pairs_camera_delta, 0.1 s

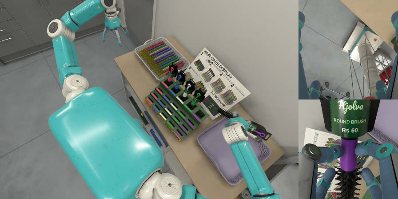R 451 112 730, 58 -10 81, -77 27 58, 38, tips 0 -16 122, 19 0 122, 0 35 122, -35 0 122. L -198 -371 861, -3 47 88, 89 -39 23, 126, tips 0 73 123, 73 0 123, 0 -73 123, -73 0 123. Base. Camera 981, 4 -46 -89

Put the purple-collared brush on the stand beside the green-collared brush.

R: position x=-36 y=-16 z=+6 rotation rx=-6.0 ry=+9.7 rz=-17.7 grip=-15 thumb thumb_x=+0 thumb_y=+9 thumb_z=-4 index index_x=-16 index_y=+1 index_z=-7 middle middle_x=+0 middle_y=-19 middle_z=-6 ring ring_x=+19 ring_y=+1 ring_z=-6 | L: position x=+0 y=+0 z=+0 | base forward=+0 left=+0 turn_left=+0.0
